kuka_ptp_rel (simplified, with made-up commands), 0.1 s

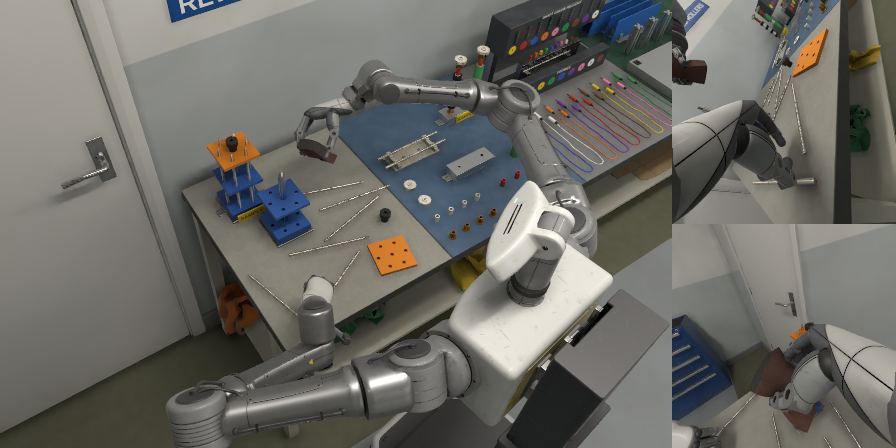R joints 80 54 -57 96 111 -48 41, 678 -21 294, -37 64 -68, 87 49 0, 36, tips 13 19 135, 25 73 136, 7 71 136, -11 78 132. L joints 60 76 -100 144 -5 -47 58, 472 166 35, 40 7 -91, -50 85 -15, 9, tips 17 -33 122, 18 -69 124, 6 -47 80, -11 -43 72. Torso joints 637. Base. Camera -165 670 1362, 46 -42 -78, -67 -75 1

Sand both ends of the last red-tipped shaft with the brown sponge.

R: GRIP(21.4)
L: PTP_REL {A1 0.06, A2 -0.54, A3 -0.42, A4 0.09, A5 -0.63, A6 -1.11, A7 -0.23}
L: GRIP(8.5)
